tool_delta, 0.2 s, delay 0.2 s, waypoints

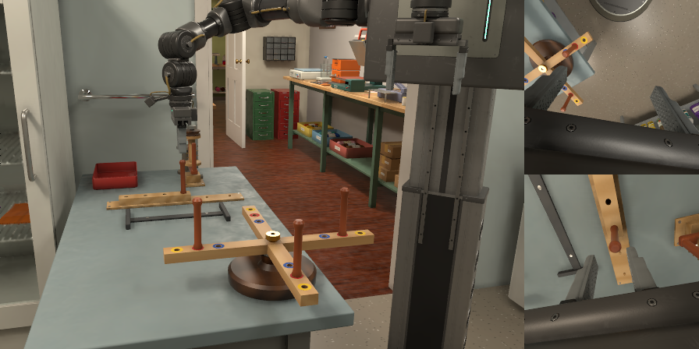R -228 311 1377, 0 100 -1, -25 1 97, 39. L 301 85 922, 0 100 0, 87 0 -50, 110. Base. Camera 1300, 0 27 96, 100 -1 0

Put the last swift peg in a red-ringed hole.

R500506512500500500500 L499500500 B500500500
